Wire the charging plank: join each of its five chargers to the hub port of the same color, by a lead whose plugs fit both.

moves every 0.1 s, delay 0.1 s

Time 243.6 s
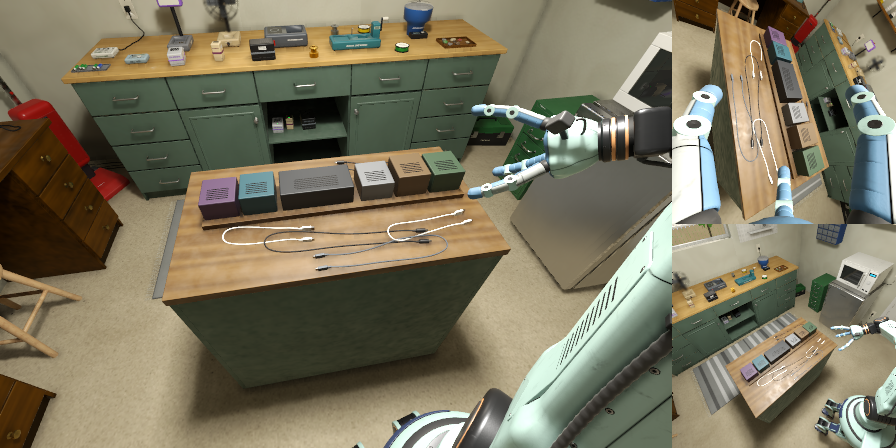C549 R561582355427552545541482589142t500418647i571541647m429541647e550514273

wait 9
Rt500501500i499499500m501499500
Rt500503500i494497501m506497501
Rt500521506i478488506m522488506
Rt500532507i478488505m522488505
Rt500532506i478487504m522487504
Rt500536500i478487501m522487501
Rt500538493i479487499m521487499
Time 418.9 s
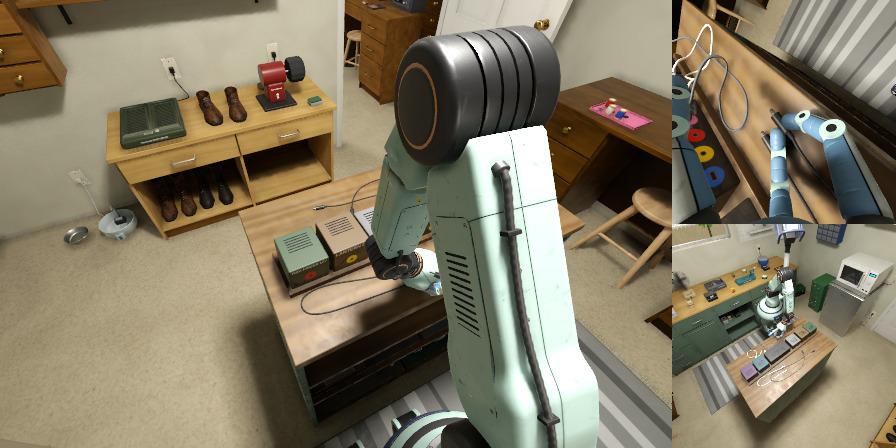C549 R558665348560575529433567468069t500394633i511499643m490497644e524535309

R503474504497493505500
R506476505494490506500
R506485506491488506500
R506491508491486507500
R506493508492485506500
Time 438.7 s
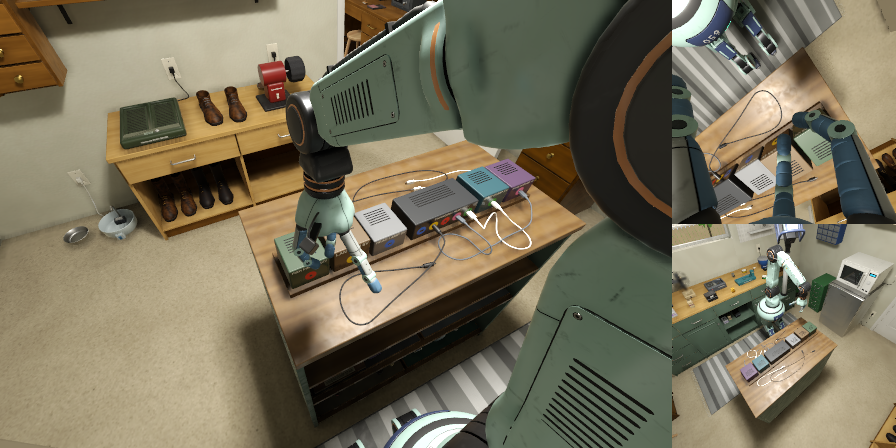C549 R492614324500599486426509566081t500393632i517510647m483510647e534513268

hold
R499500500500499500500
R493501497500493497500t500499499
R487503493501486495500
R484504492502483493500
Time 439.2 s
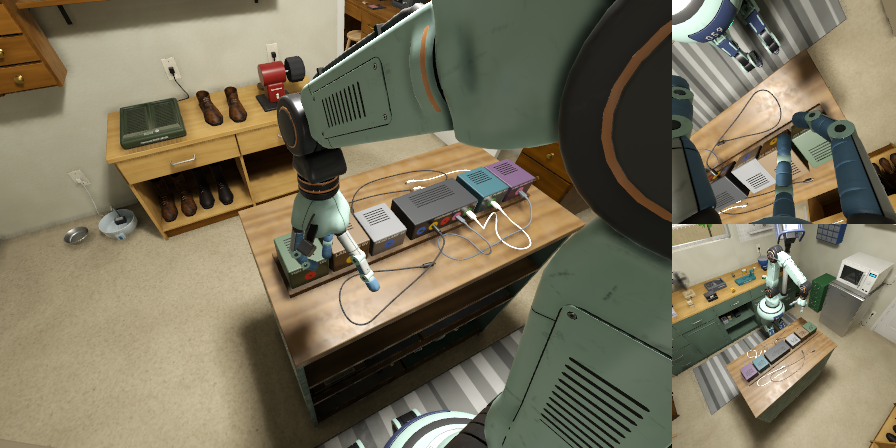C549 R490614323504599486421511560080t500394633i517510647m483510647e533513269

R485506491502483493500
R486508491501483493500t500499500
R487509492501484493500
R487512492501484492500
R489515492500484491500t500502501
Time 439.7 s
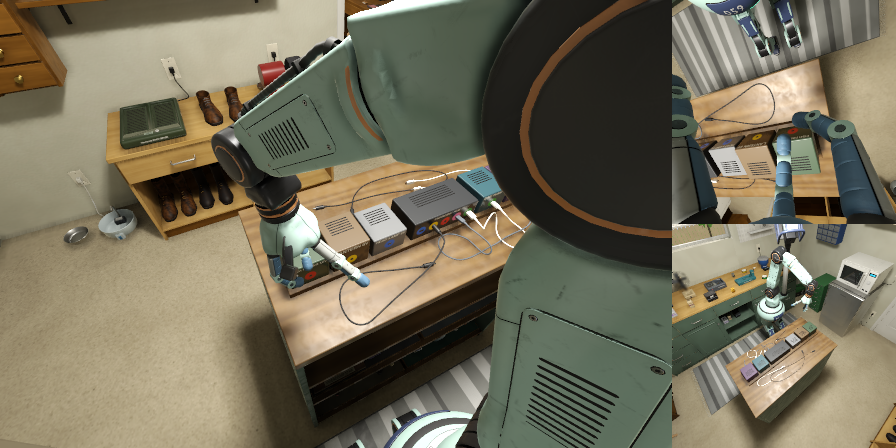C549 R483618319521598493408522534081t500393632i517510647m483510647e526515272

R490517494500484490500
R491518495500485490500
R492519495500485490500t500499499
R493521495500485489500
R493522495500485489500
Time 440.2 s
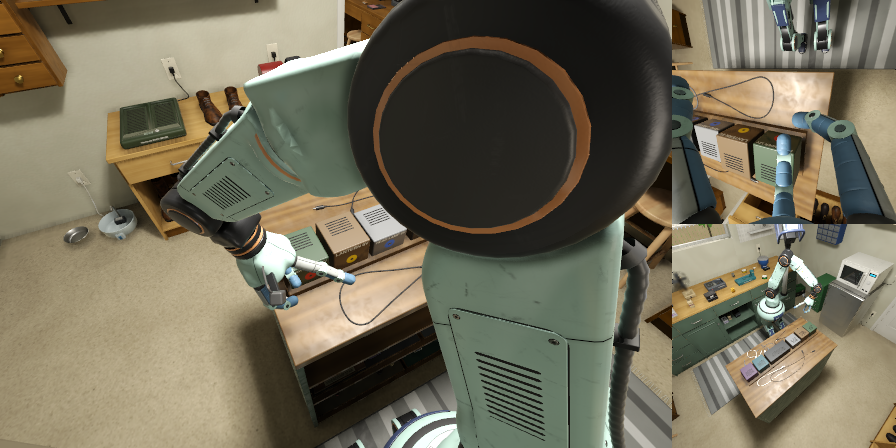C549 R478628316540591503409540506080t500394633i517510647m483510647e514520277

R493523495500486489500
R493524495500486489500t500499500
R493525495500486489500
R492528495499486490500
R492530494499488490500t500502501
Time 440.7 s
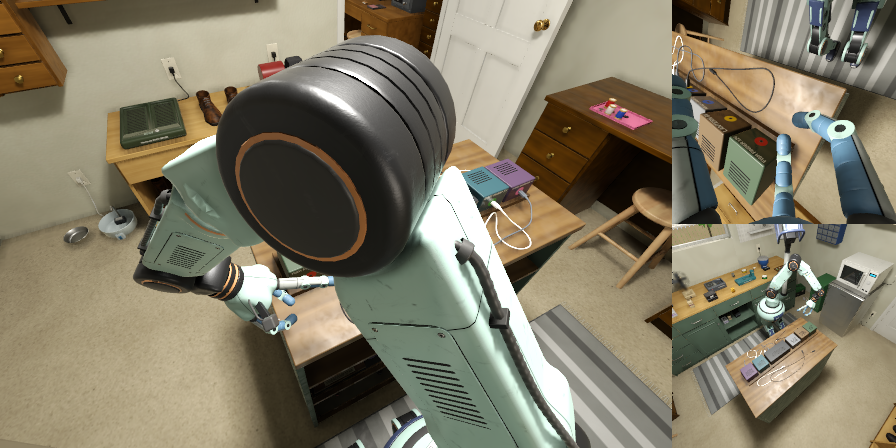C549 R475641313557581516421559482081t500393632i517510647m483510647e498529280

R495519496500493494500
hold
Rt500499499
hold
hold
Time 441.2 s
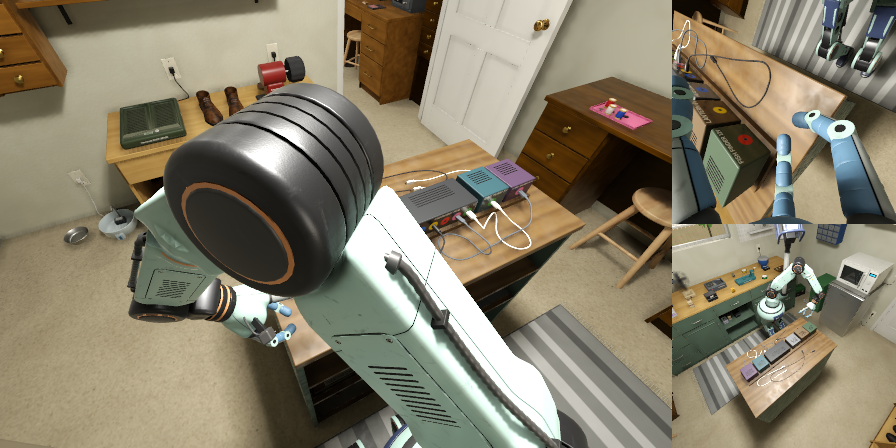C549 R473648312561576521428564475080t500394633i517510647m483510647e488535281

B500498500
Rt500499500 B500495500
B500491500
B500487500
Rt500502501 B500484500
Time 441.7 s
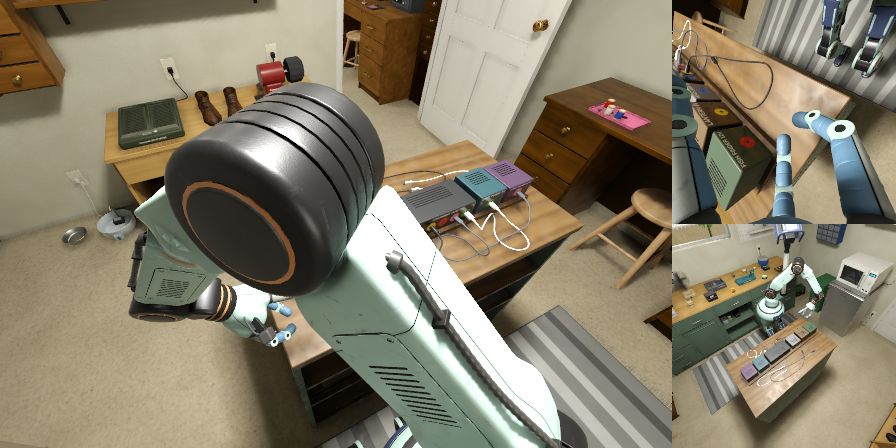C549 R473648312561577521428564475081t500393632i517510647m483510647e488535280

B500481500
B500478499
Rt500499499 B500475499
B500472500
B500470500
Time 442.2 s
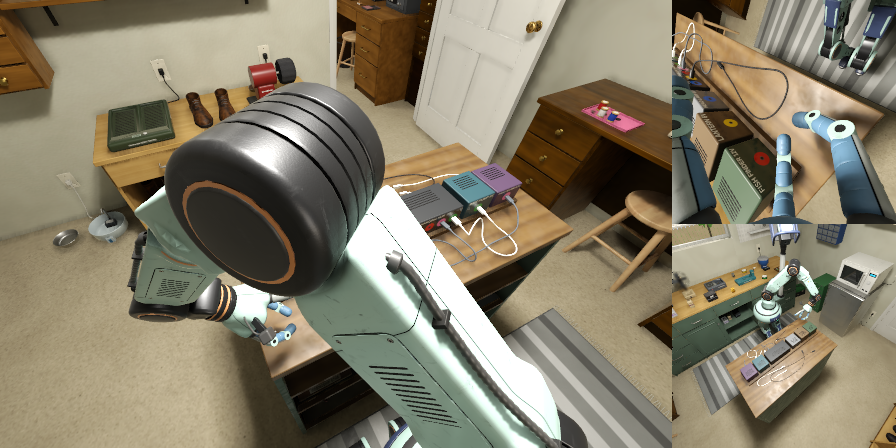C549 R473648312561577521428564475080t500394633i517510647m483510647e488535280

B500468499
Rt500499500 B500466499
B500465500
B500463500
Rt500502501 B500462499
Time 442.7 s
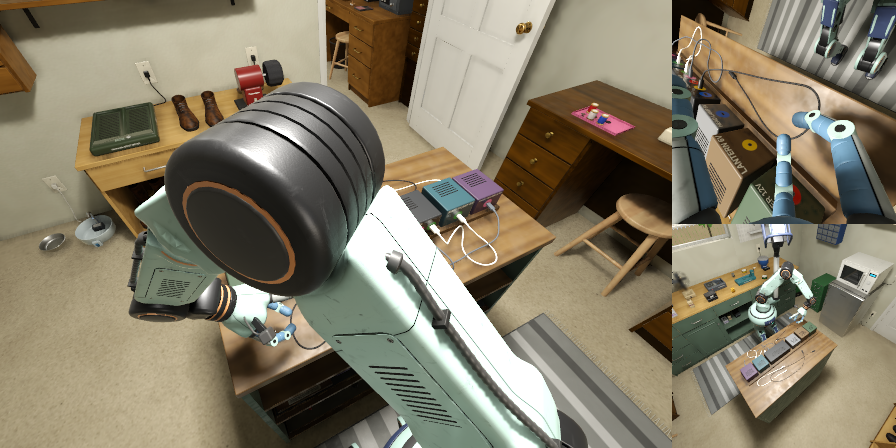C549 R473648312561577521428564475081t500393632i517510647m483510647e487535280

B500462499
B499462500
Rt500499499 B499462500
B500463499
B500464499
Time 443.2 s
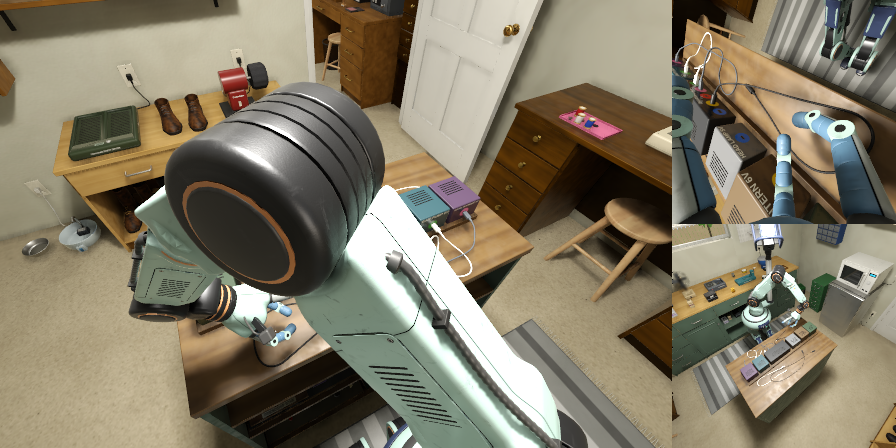C549 R473648312561577521427564475080t500394633i517510647m483510647e487535280

B500464500
Rt500499500 B500466500
B500468499
B500471499
Rt500502501 B500472500
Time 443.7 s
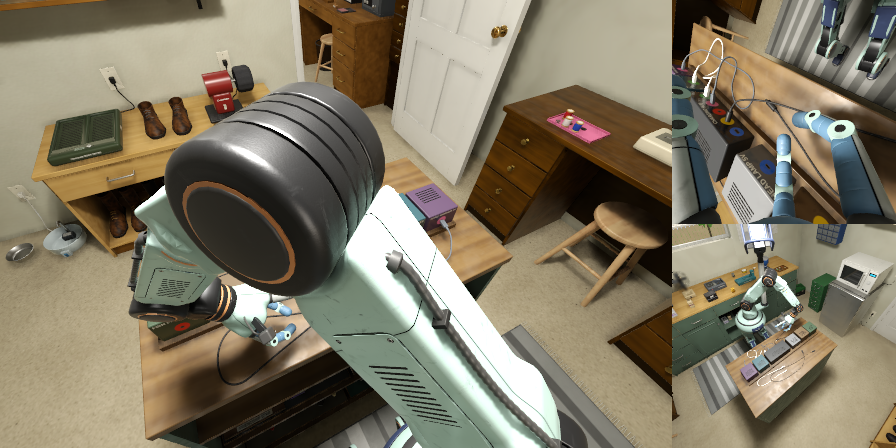C549 R473648312561577521427564475081t500393632i517510647m483510647e487535280

B500475500
B500478500
Rt500499499 B500481500
B500484500
B500488500
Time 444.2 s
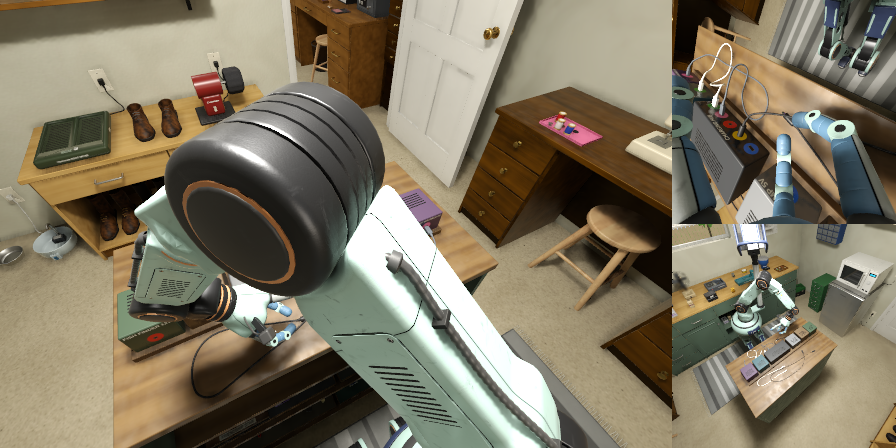C549 R473648312561577521427564475080t500394633i517510647m483510647e488535280

B500491500
Rt500499500 B500495500
hold
hold
R498515497t500502501
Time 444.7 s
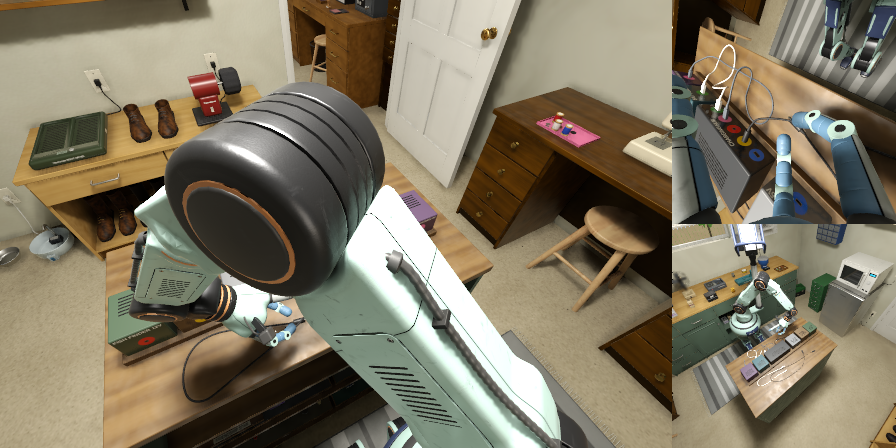C549 R473648312561577521427564475081t500393632i517510647m483510647e489535281

R498527495
R499520497
Rt500499499
R500500500
hold
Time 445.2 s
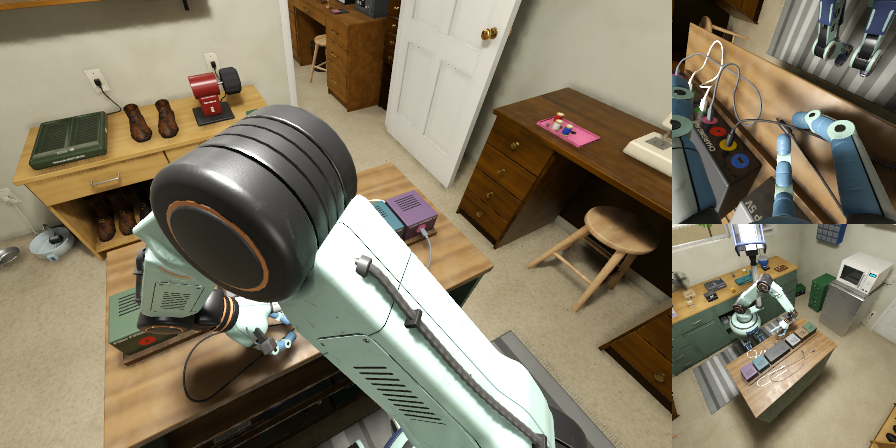C549 R472655311561577521428564475080t500394633i517510647m483510647e484539282

Rt500512509i501501500m498501500
Rt500499500
hold
Rt500494495
Rt500499499
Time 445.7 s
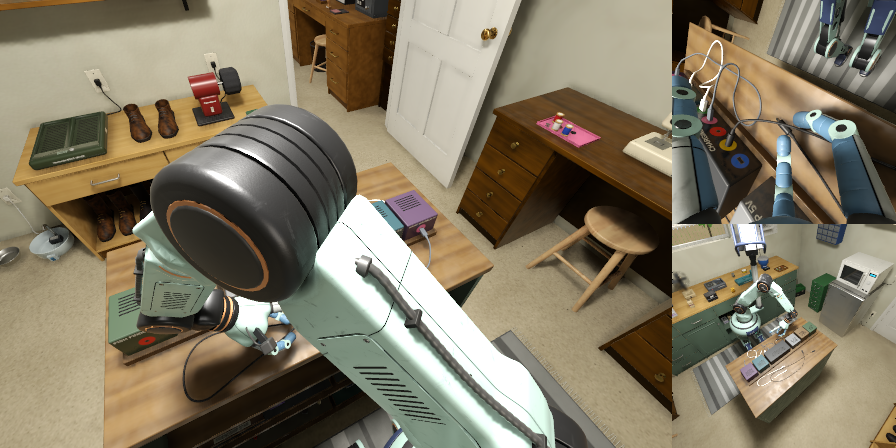C549 R472655311561577521427564475082t500394634i518510647m482511647e484539282

hold
Rt500500499
Rt500499499
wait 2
Rt500506505
Rt500500501
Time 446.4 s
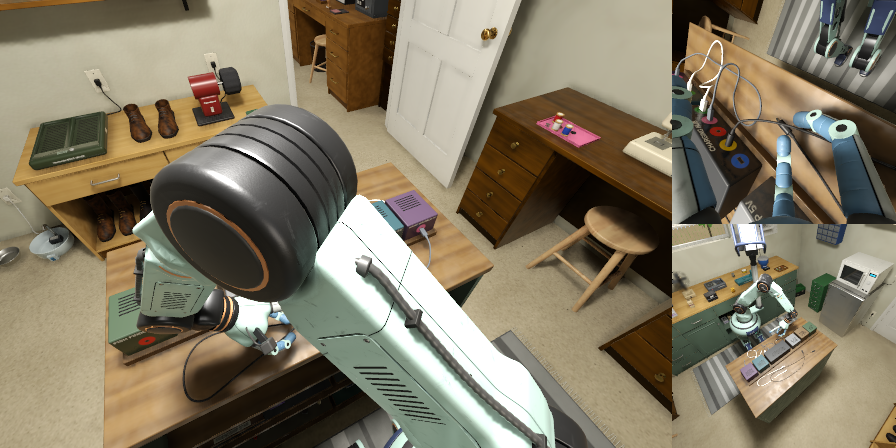C549 R472655311561577521427564475083t500393632i518510647m482511647e484539282

Rt500499499
hold
Rt500500499
Rt500499500
hold
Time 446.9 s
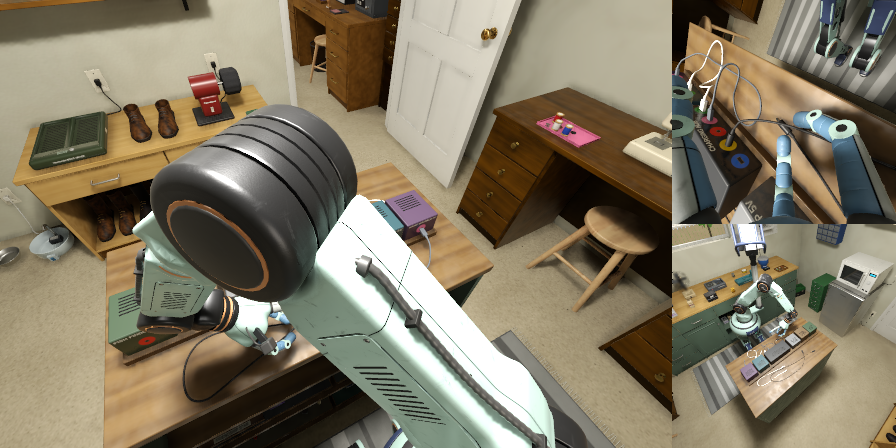C549 R472655311561577521427564475083t500394633i518510647m482511647e484539282

hold
hold
R495502502
R489504504
R486505504
